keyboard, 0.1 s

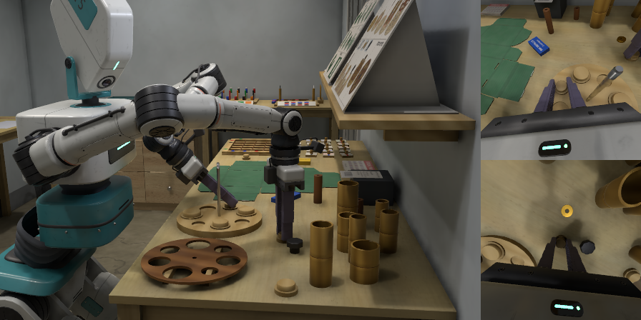R 95 435 1115, 0 100 0, 25 0 -97, 26. L -34 418 1314, 69 70 18, 25 0 -97, 30. Base. Camera 458, 0 23 97, 100 2 0

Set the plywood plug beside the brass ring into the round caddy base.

R> x11 L> f3 x11
